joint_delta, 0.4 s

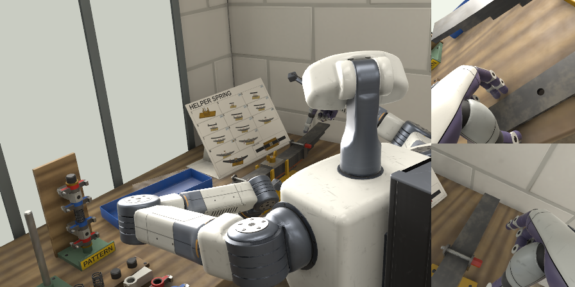R joints 69 50 -44 84 32 -101 89, 661 -456 1001, 30 9 -95, 29 -96 0, 72, tips 15 -12 123, 15 106 124, 6 44 74, -10 40 66, -21 39 60. L joints 81 17 -99 113 45 -100 116, 478 8 816, -1 0 -100, -94 -33 1, 60, tips 15 -9 124, 24 -84 126, 6 -84 125, -10 -40 66, -22 -39 60. Torso joints 609. Base. Camera -497 611 1598, 80 -46 -38, -53 -84 -9

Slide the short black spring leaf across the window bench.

R500499500498500501500499t500500500i500500500m500500500r500500500l500500500 L496500497497495503500493t500495500i500505500m500505500r500500500l501500500 B500500500
